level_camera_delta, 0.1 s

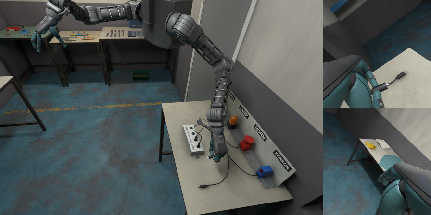R -533 328 807, 0 100 0, -79 0 -61, 96, tips 15 -12 123, 21 106 124, 4 106 125, -13 107 122. L 295 726 457, 1 100 -9, -16 9 98, 0, tips 18 -35 106, 18 -57 108, 7 -44 64, -10 -42 57. Base. Camera 1693, 3 66 75, 100 -4 0

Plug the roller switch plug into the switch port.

R500500500 L494468528501505479500t503476483i506524481m500499500r500500500 B500500500
